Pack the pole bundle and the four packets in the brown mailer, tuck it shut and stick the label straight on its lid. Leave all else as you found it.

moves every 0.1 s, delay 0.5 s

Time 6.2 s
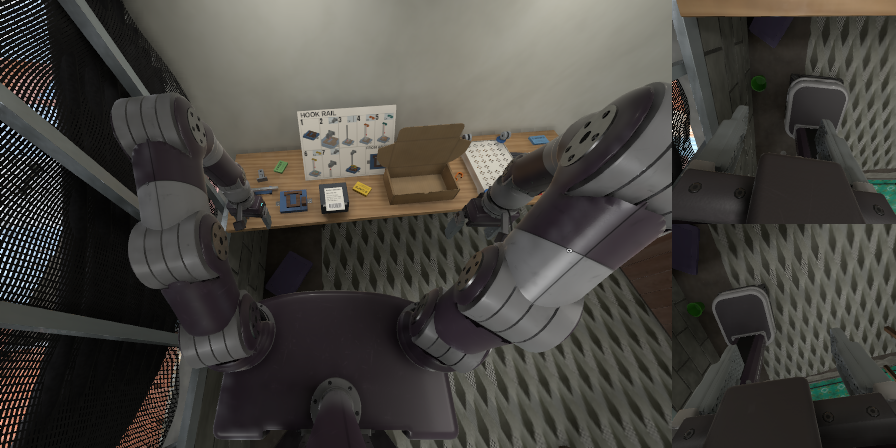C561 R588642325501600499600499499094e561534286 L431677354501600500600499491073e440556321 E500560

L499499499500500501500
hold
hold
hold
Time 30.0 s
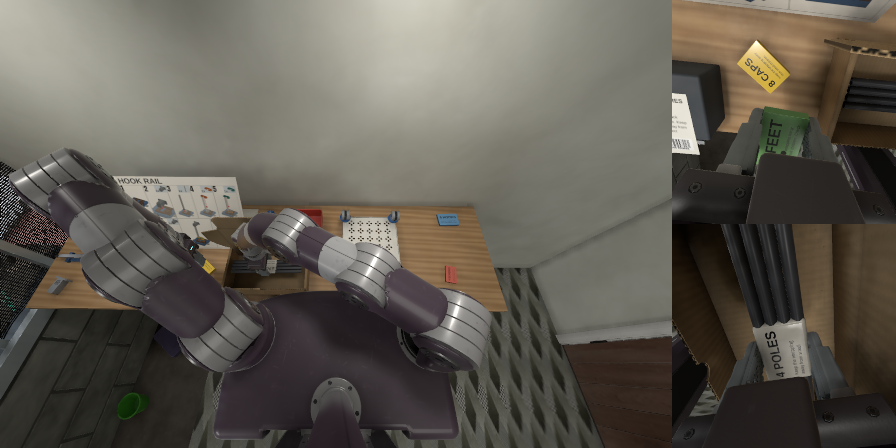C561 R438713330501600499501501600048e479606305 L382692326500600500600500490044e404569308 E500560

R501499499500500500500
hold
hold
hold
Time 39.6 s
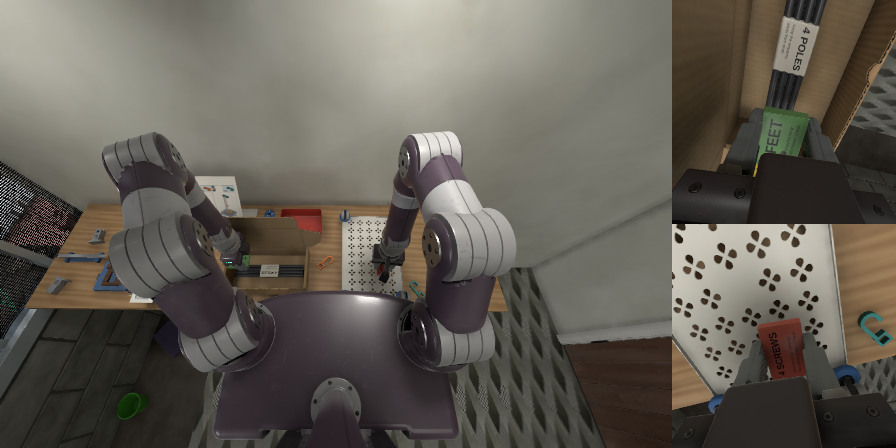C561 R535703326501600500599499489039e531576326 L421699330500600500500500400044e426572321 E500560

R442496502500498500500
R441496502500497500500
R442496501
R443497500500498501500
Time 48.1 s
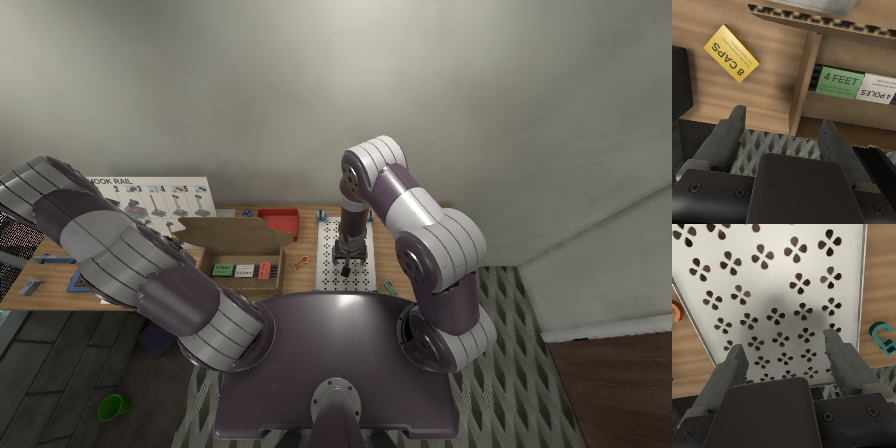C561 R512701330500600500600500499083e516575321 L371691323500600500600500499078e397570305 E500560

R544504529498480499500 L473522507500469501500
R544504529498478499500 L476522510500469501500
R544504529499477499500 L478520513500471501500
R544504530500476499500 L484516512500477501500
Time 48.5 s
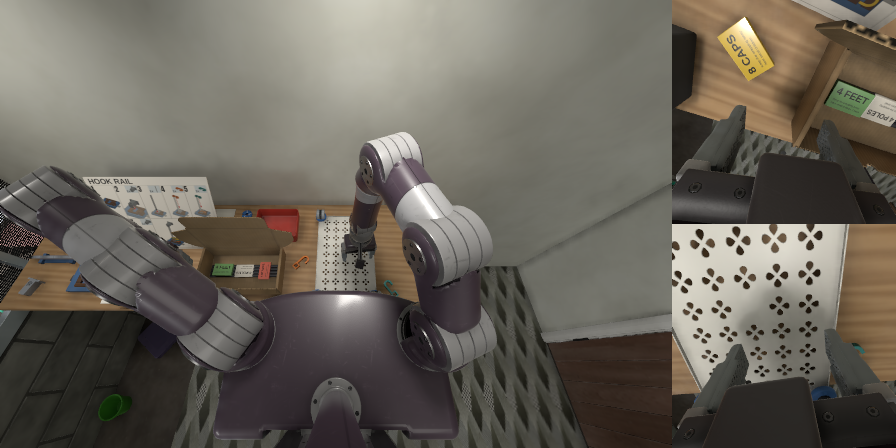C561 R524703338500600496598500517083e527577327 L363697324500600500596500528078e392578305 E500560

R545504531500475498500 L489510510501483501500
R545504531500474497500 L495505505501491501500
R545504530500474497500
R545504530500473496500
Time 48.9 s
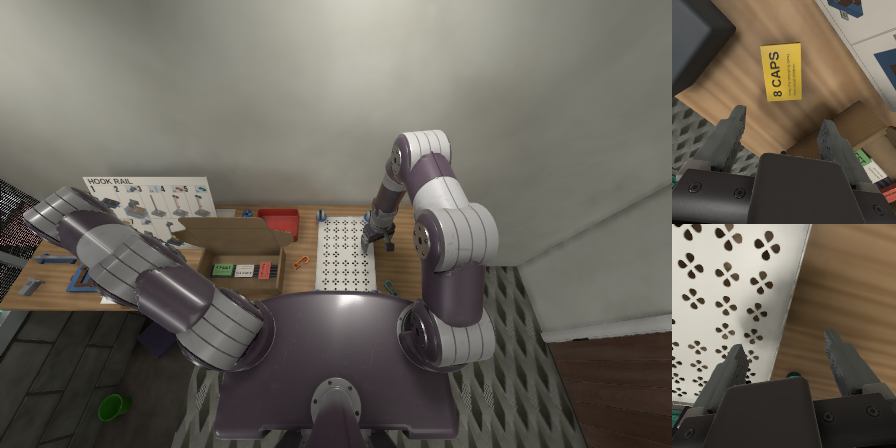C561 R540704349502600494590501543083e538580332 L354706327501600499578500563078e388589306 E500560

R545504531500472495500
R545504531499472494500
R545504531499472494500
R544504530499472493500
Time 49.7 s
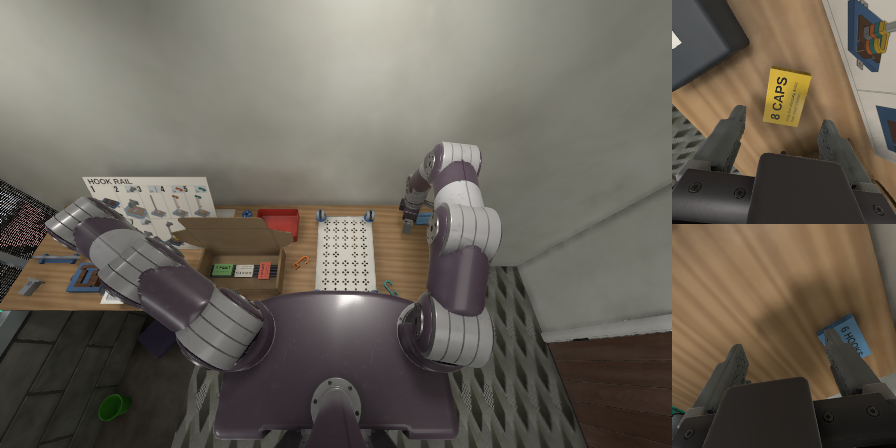C561 R577708374514599496535499594083e560592339 L349710331500600500563500577078e386597307 E500560

hold
R501499500
hold
hold
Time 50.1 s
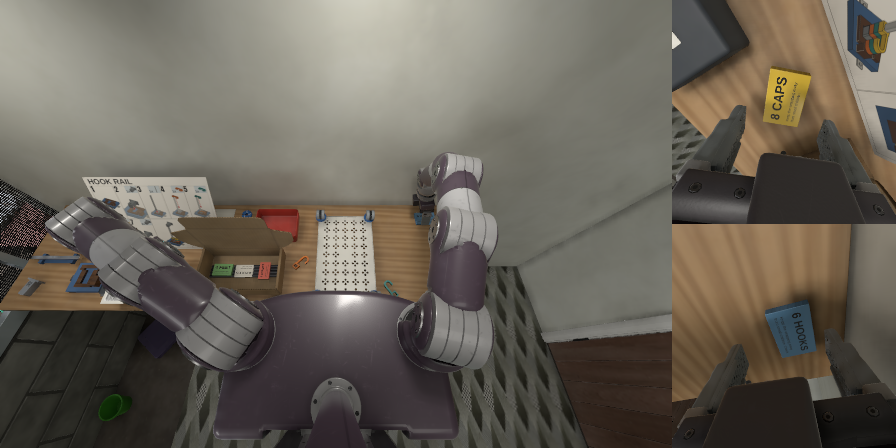C561 R593710385524597500502500600083e566602340 L349710331500600500563500577078e386597307 E500560

hold
hold
R500500499
hold
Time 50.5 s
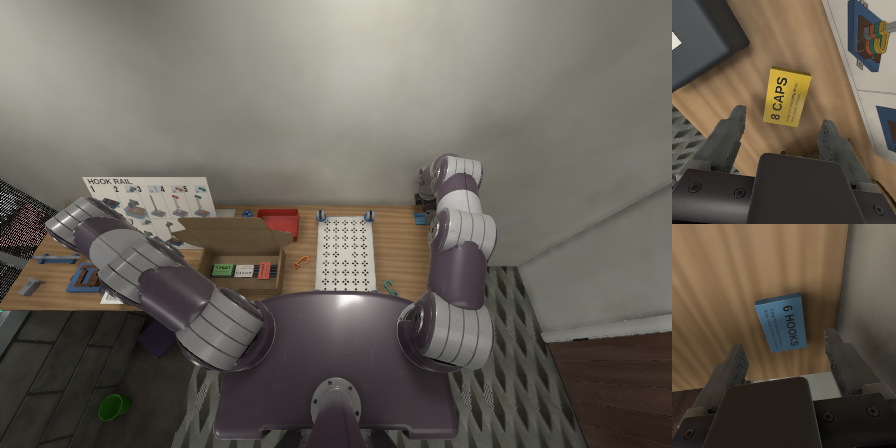C561 R595710386525597501497500600083e567604340 L349710331500600500563500577078e386597307 E500560

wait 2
R503508499 L499509501
R505517499 L497519503
R506523499 L497525503
R506522500 L498524502
R506520499 L499523500
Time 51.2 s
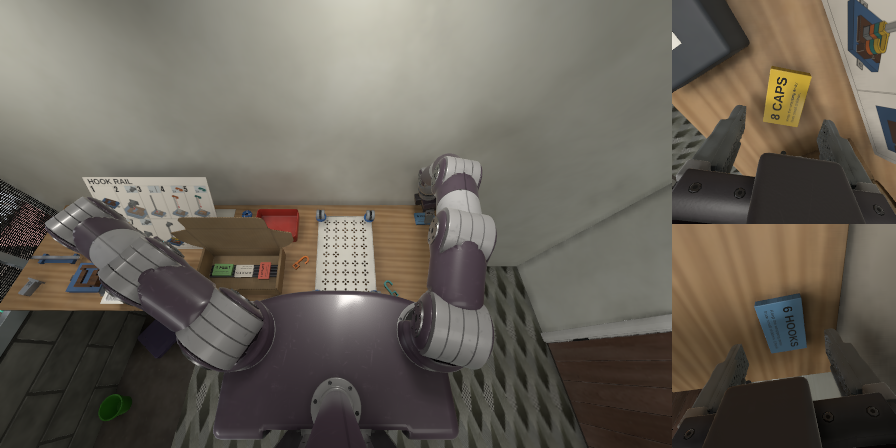C561 R595710386526597501497500600083e567604340 L349710331500600500563500577078e386597307 E500560

R506516499 L500518499
R504509499 L500510498
L500503499
R501500499
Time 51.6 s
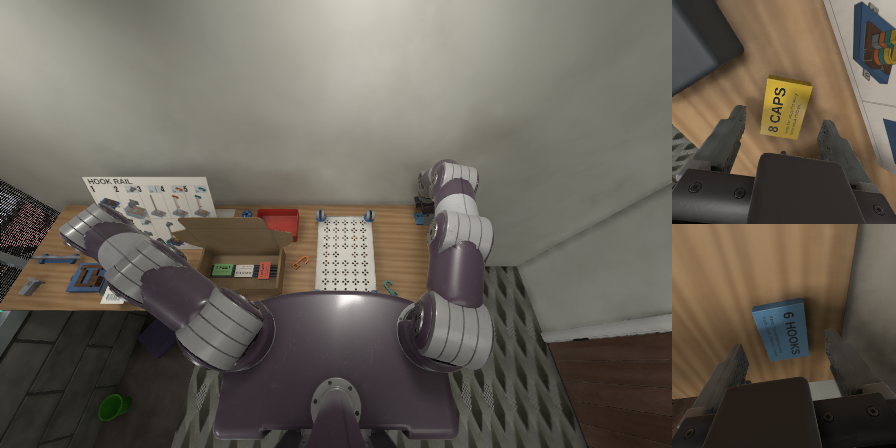C561 R596717386525597500497500600083e568613340 L348718332500600500563500577078e386608308 E500560

R500500499500499499460 L501499499500500500460
R500500499500500499460 L501498499500500500460
R501499499500500500460 L501498499500500500460
R501499499500500500460 L501499500500500500490
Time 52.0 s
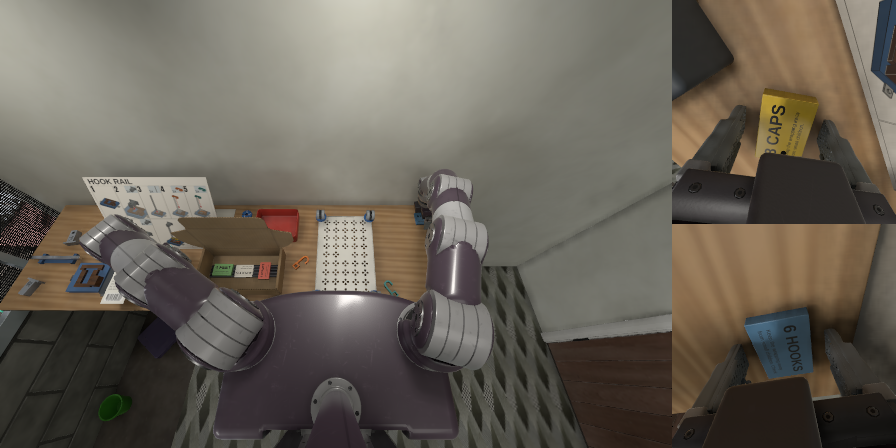C561 R598723386525597500497500600083e569618339 L348725332500600500563500577078e386614307 E500560

R501499499500500500490 L501499499500500500490
R501500499500500500490 L501499499500500500490
R501499498501500500490
hold
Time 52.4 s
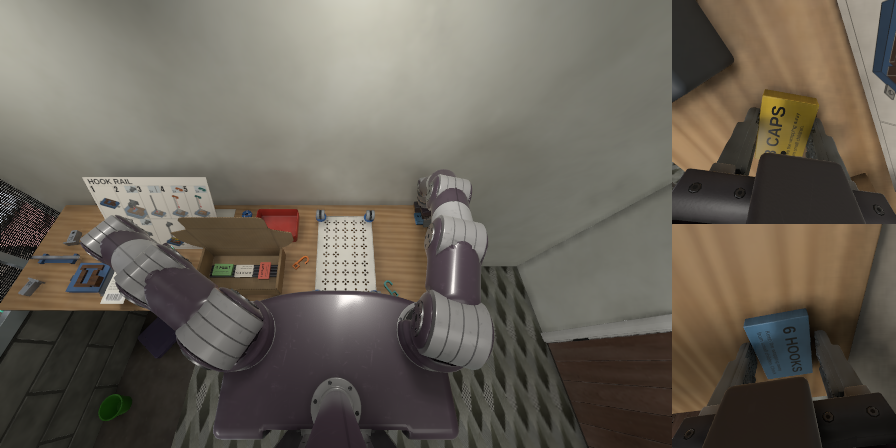C561 R598723387526596501497500600054e568619339 L348725332500600500563500577049e386614308 E500560

hold
hold
hold
R497488500 L501486499
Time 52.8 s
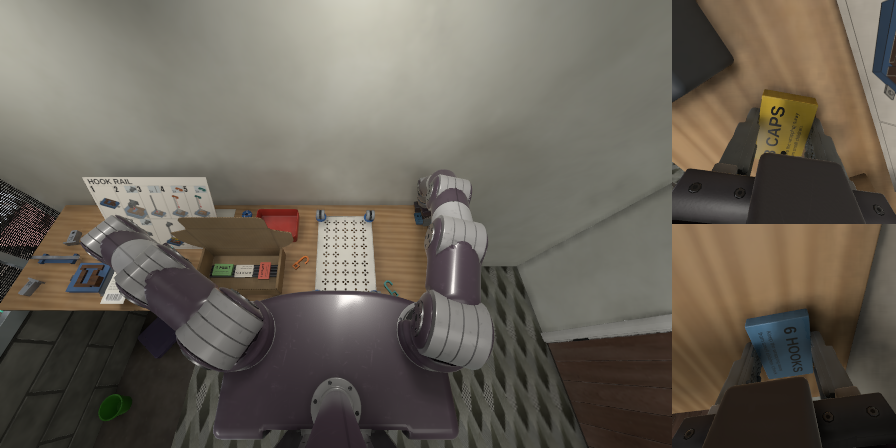C561 R598723387526596500497500600053e568619339 L348725332500600500563500577048e386614308 E500560

R494475499 L501472499
R490462497 L503459498500499500500
R484459493499500501500 L509454496500496500500
R475466485 L523458491500490500500
R467480475499501500500 L537469486500484499500
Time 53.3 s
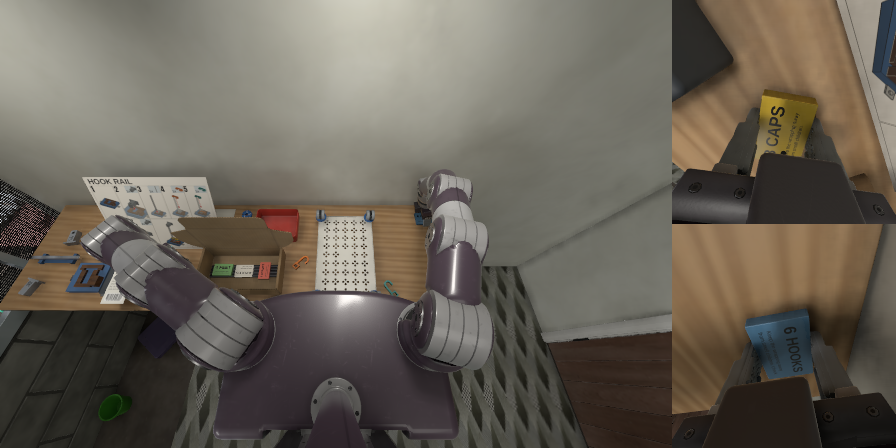C561 R598723386526596501497500600053e568618339 L348725332500600500563500577048e386614308 E500560

R462488470499502500500 L544476483499481499500
R460491469 L547478482499480499500
R459492468499501501500 L549480482500480499500
R461493469499501501500 L549482483500479499500
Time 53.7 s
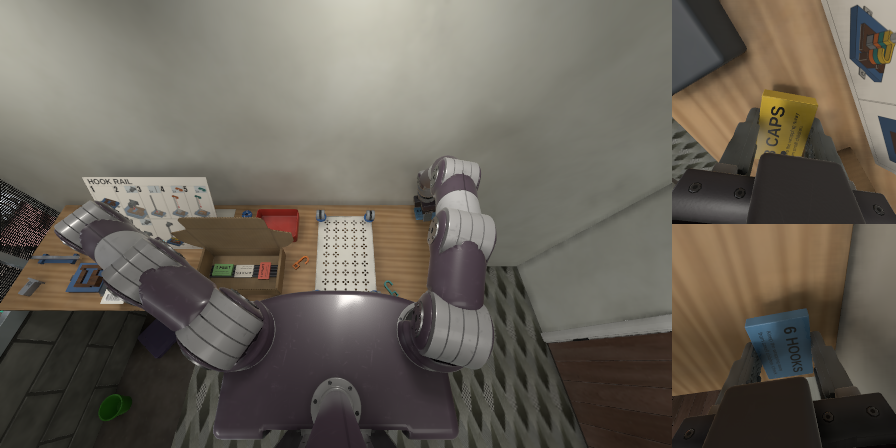C561 R592708385526596502497499600053e564598339 L350708331499600500560500580048e388593307 E500560

R469494474 L549483484500479499500
R478496481499501500500 L548484485499480499500
R489498489 L541487488499484499500
R497499495 L530491491500489499500
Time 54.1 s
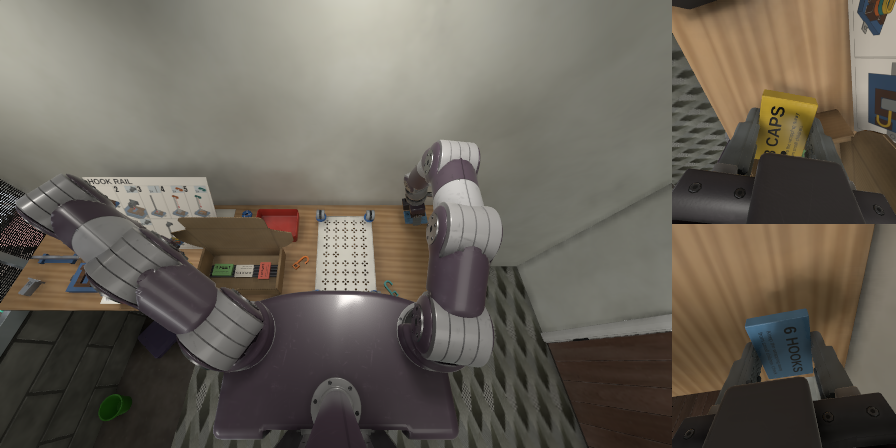C561 R578703376527596502498499600053e557589338 L365700326499600500540500592048e393580307 E500560

L516495495500494500500
R500499499 L506498497
hold
hold
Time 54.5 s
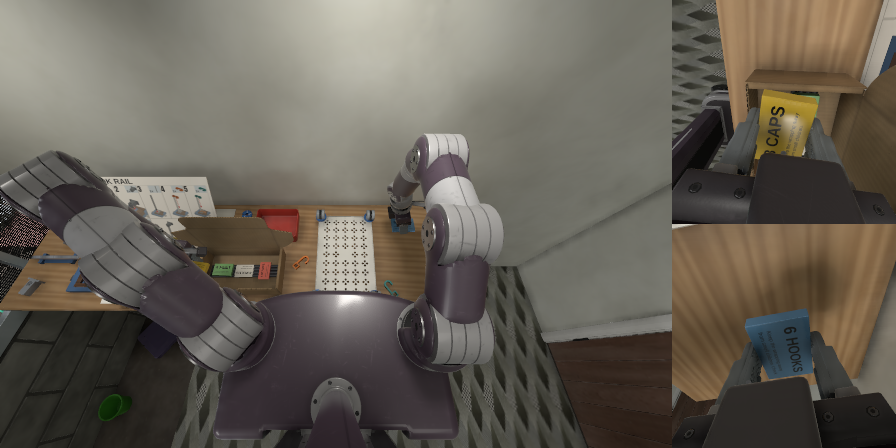C561 R564701365527596501500499600053e547583335 L387692319499600500508500600048e403566307 E500560

hold
B498505500
B494513500
B489522500
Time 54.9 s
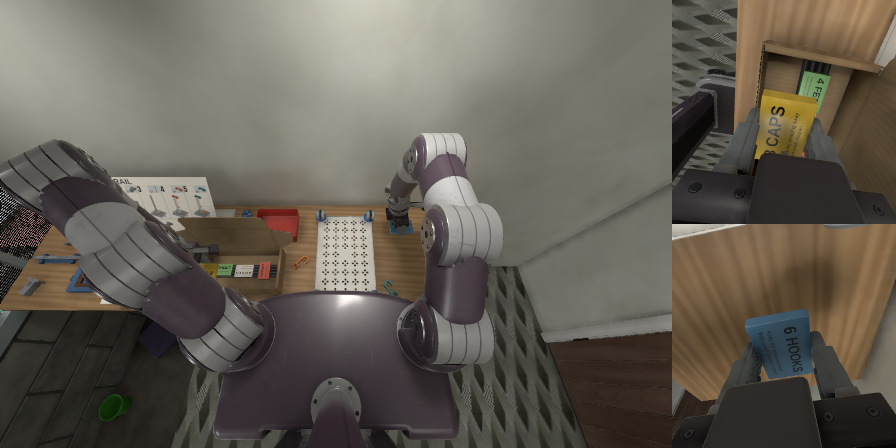C561 R563701365526596500500500600053e547583335 L393690317499600500501500600048e405565307 E500560

B484531500
B480540500
B477547500
B475553500
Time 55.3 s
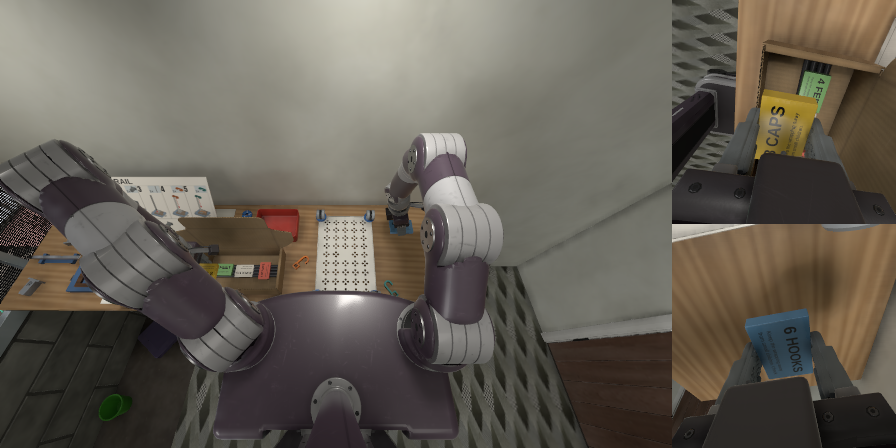C561 R562701365526597500500500600053e545583334 L392690317499600500501500600048e402565306 E500560

B472558500
B470561500
B469563500
B469563500
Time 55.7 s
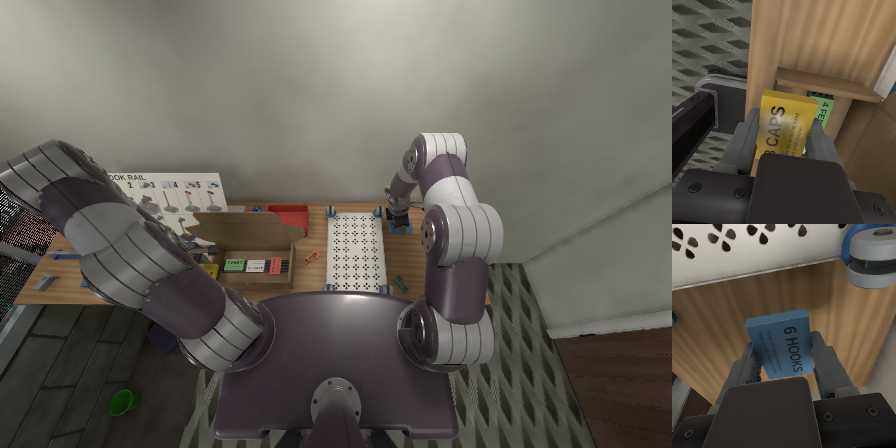C561 R562701364526597500500500600053e546583334 L392690316499600500501500600048e403565306 E500560

B470561500
B471559500
B474555500
B476550500
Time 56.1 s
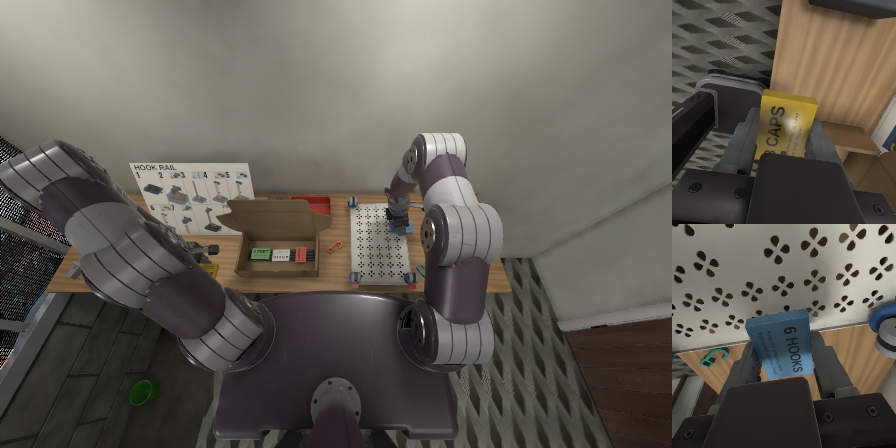C561 R563701365526596500500500600053e543583332 L393690317500600500501500600048e401565305 E500560

B479543500
B483535500
B488526500
B492517500
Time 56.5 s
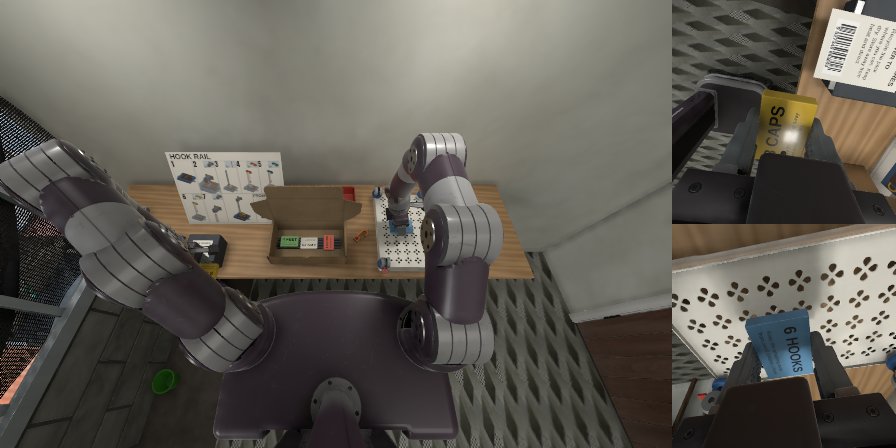C561 R563701365527596500500500600053e545583334 L393691317500600500501500600048e403565306 E500560

hold
hold
hold
hold
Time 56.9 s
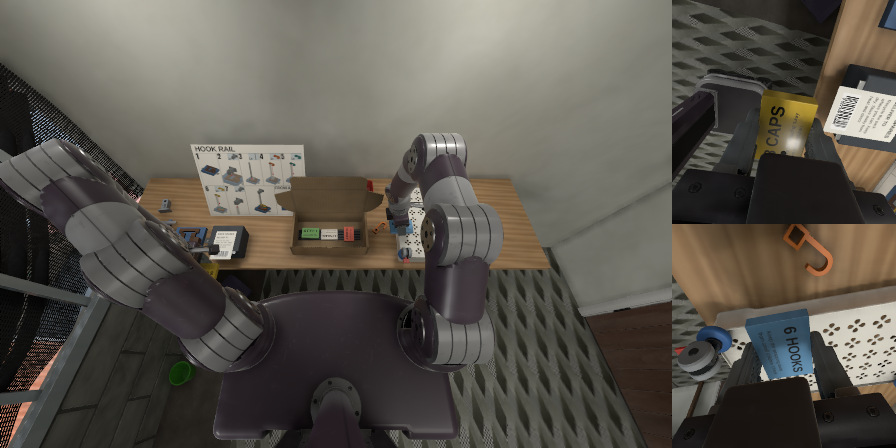C561 R564701365527596500500500600053e549583335 L394691318500600500501500600048e406565308 E500560

hold
hold
hold
hold
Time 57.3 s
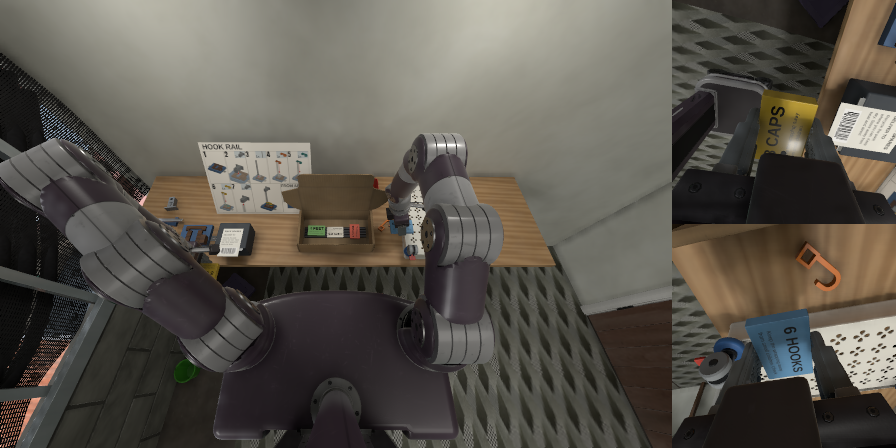C561 R564701365526596500500500600053e548583335 L394691317500600500501500600048e406564307 E500560

hold
R489498500 L512499504
R474496501 L523500510
R460494503 L534501516
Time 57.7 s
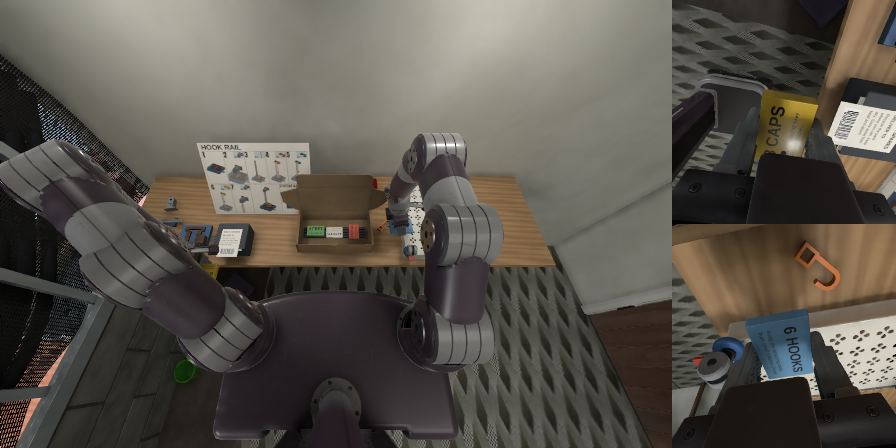C561 R563701365526596500500500600053e547583335 L393691317500600500501500600048e405565307 E500560

R452495505 L541502519
R449496505 L546502520
R448498504 L547502521
R448499504 L547501521
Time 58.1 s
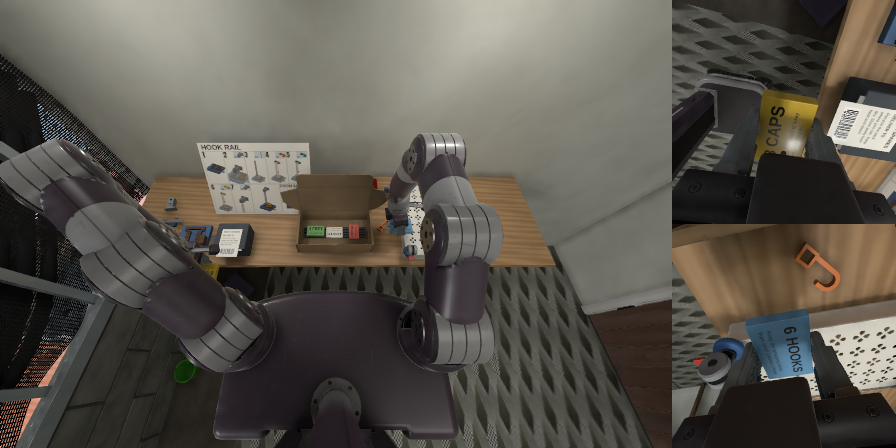C561 R560701365527596500500500600053e543582335 L396691318500600500501500600048e408565310 E500560

R449499504 L547502521
R458499503499501502500 L547502521
R470500502 L546501522
R485500501500500501500 L546500524
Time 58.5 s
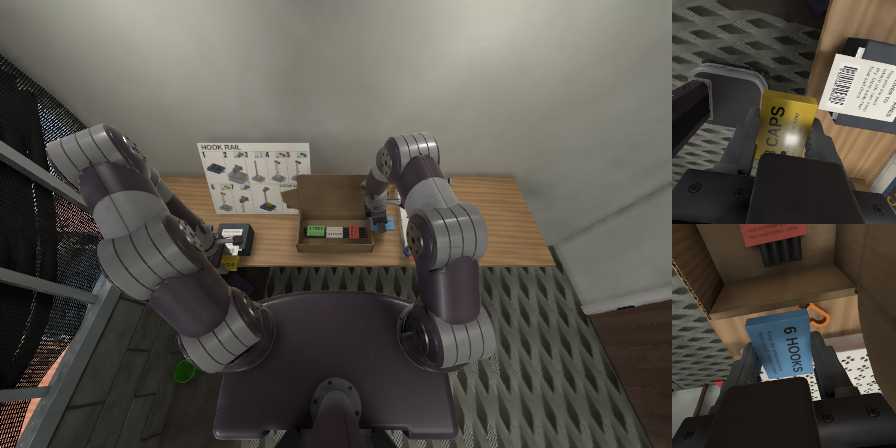C561 R542699367527596500500500600053e533583334 L410692326500600500501500600048e417565316 E500560

L546500525
L546500523
R501499498 L544500522
L537501517
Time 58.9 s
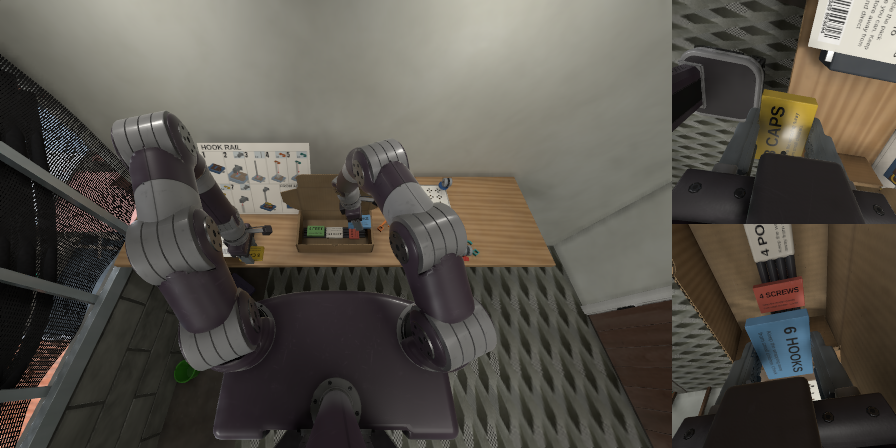C561 R520698370526596499501500600053e519587332 L433693336500600500501500600048e438566328 E500560

L527501512
L515500506
hold
hold
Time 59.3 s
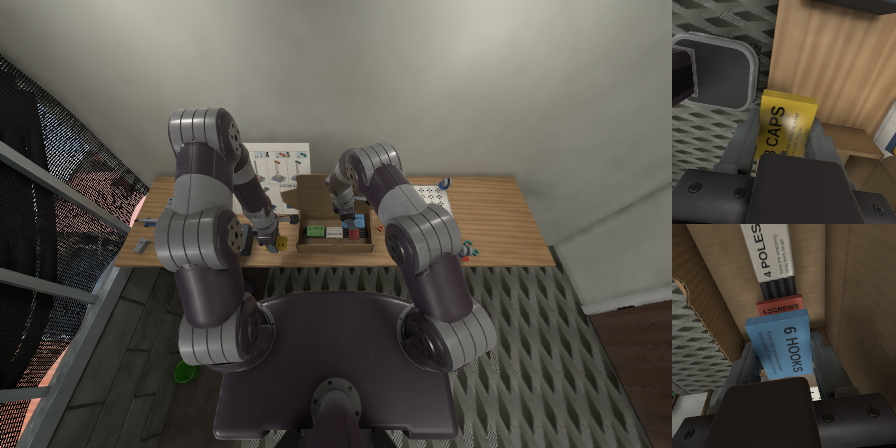C561 R518699370526597500500500600053e518587332 L449694345500600499501501600048e450567330 E500560

hold
hold
hold
L499499500
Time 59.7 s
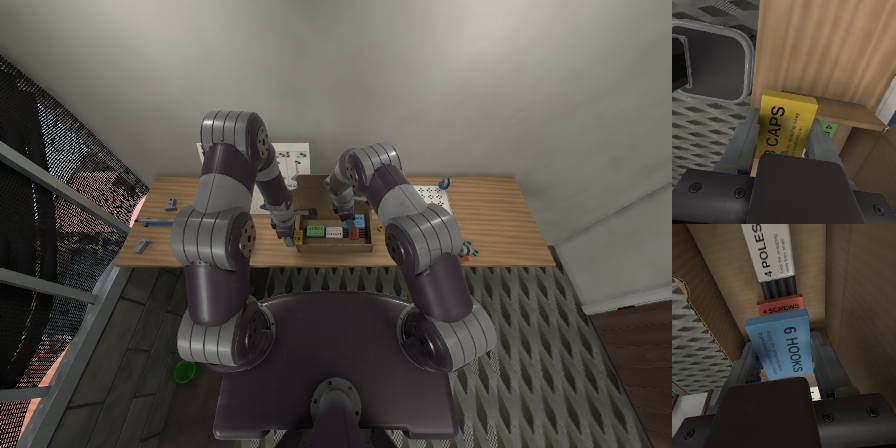C561 R517699370526597500500500600053e517587332 L461694350500600500501500600048e459569331 E500560

hold
hold
hold
R501512500
R501526500
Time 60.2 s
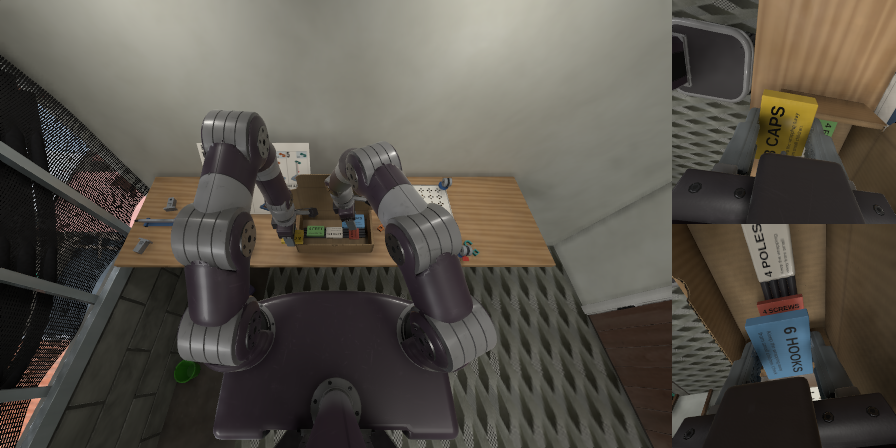C561 R517699370526597500500500600053e518587332 L461694350500600500501500600048e459569332 E500560

R501533500
R500531500
R500526499
R500520499501500500516
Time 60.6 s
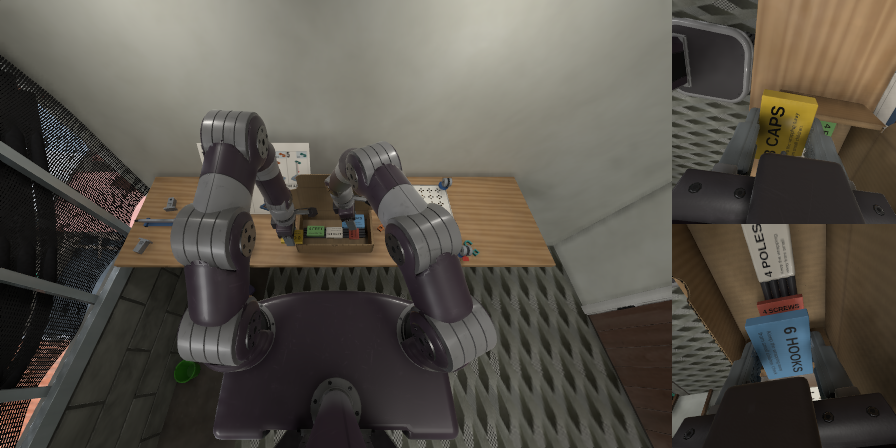C561 R517699370526597500500500600053e518587332 L460694350500600500501500600048e459569332 E500560

R501511499
hold
hold
hold
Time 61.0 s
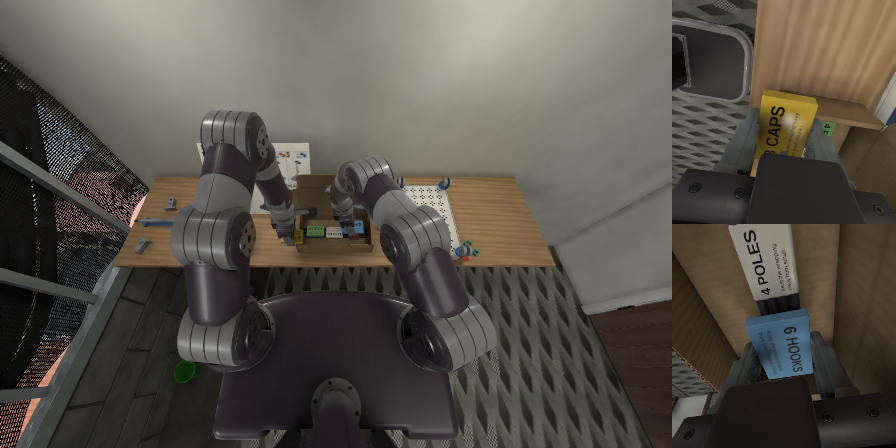C561 R518712370526597499501501600053e517598334 L460694350500600500501500600048e459569331 E500560

hold
hold
R500486499
R501472499 L502499500
R504460496 L508500506
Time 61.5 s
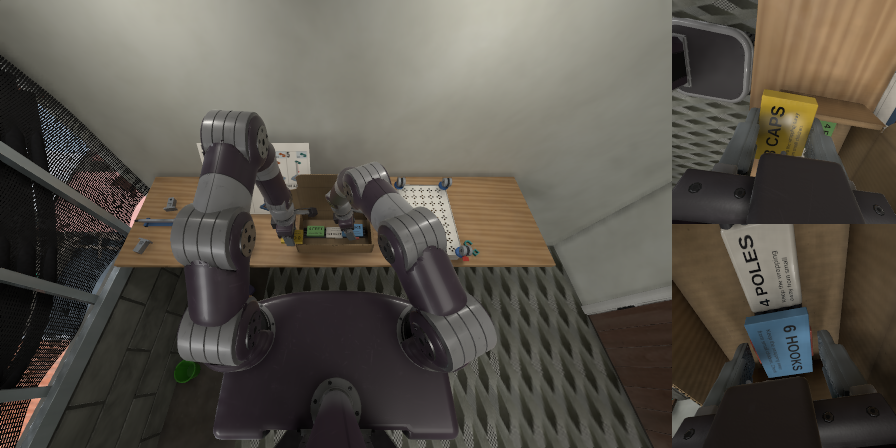C561 R518717370526597500501500600069e517603334 L460694350500600500501500600048e459569332 E500560

R511457490 L515502513
R523467479 L524505522
R535482469 L530506528501500500500
R542490464 L532506530
R541492464 L531505530
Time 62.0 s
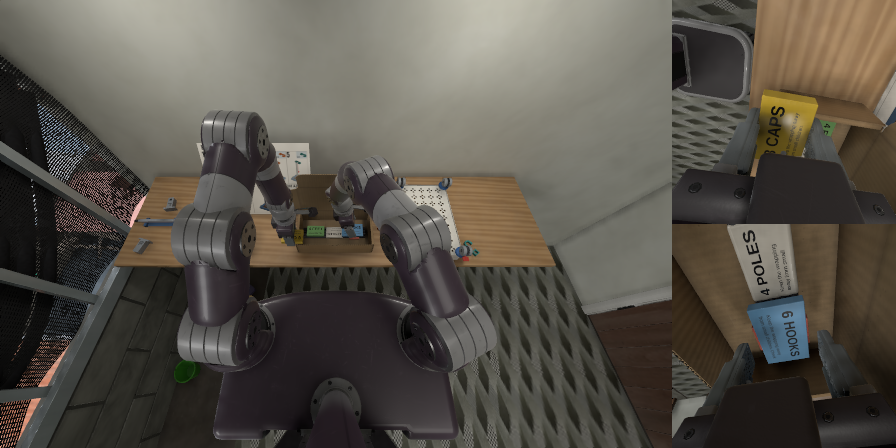C561 R518709370526597500501500600069e517598334 L461694351500600500501500600048e459569331 E500560

R533493470 L525505524
R524495477 L518503517
R513497486 L509501508
R505498494 L503499502
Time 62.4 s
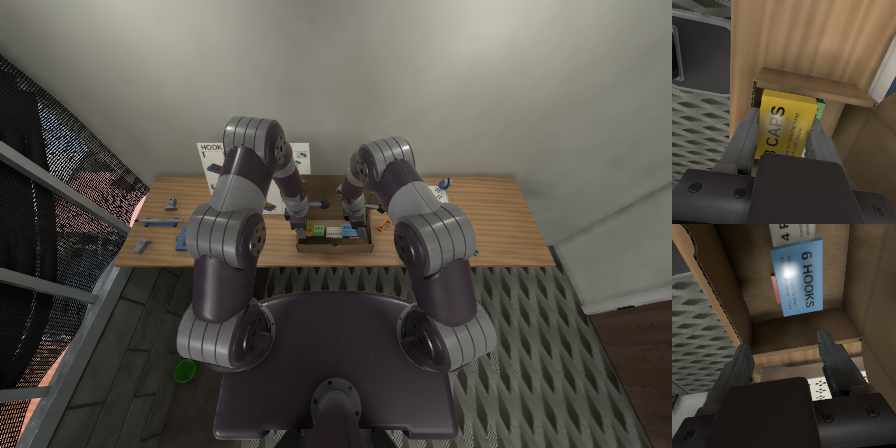C561 R531697359526597501500499600069e524579329 L473697363499600499501501600048e467576334 E500560

hold
hold
hold
hold
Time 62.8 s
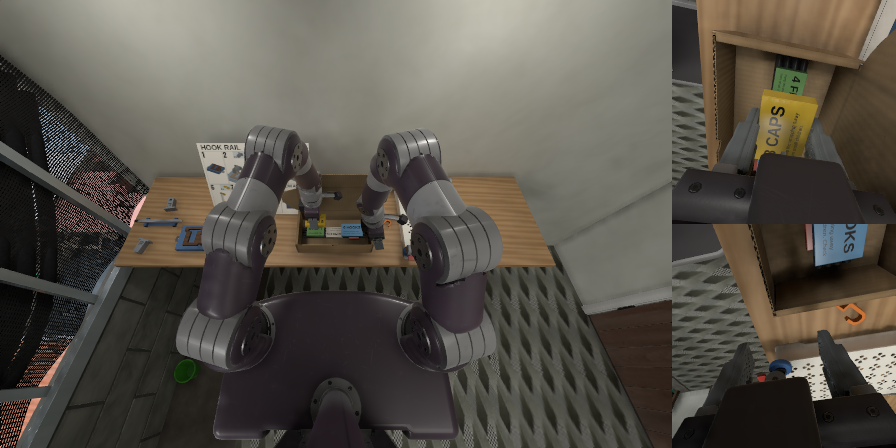C561 R540696350525597500500499600069e530575327 L480699370500600500501500600048e471580336 E500560

L497513499
L496526498
L496533498500499500500
L498532499
L500528499
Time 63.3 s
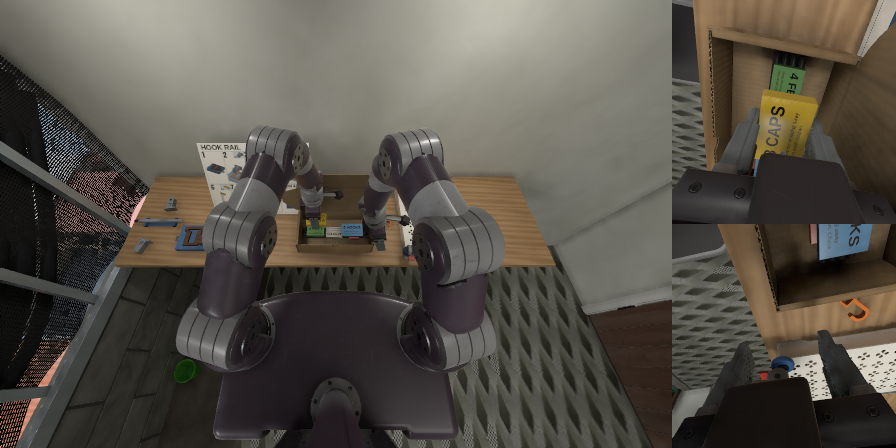C561 R541695349526597500501500600069e531574326 L481699370500600500501500600048e472581336 E500560

L501521499501500500516
L500511499
hold
hold
